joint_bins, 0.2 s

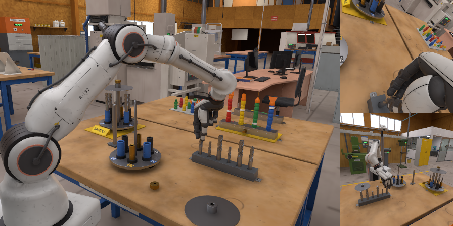R joints 36 39 75 23 67 -104, 689 -290 123, -1 0 -100, 87 50 -1, 5, tips 21 53 176, 34 77 178, 9 81 177, -14 57 90, -30 56 81. Torso joints 496. Base. Camera -402 -498 539, 91 30 -28, 32 -95 3

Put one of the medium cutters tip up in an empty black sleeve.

128 125 125 124 133 130 0 128 128 128 128 127 127 128 127 128 128 128 125 128 128 125 128 128 128 128
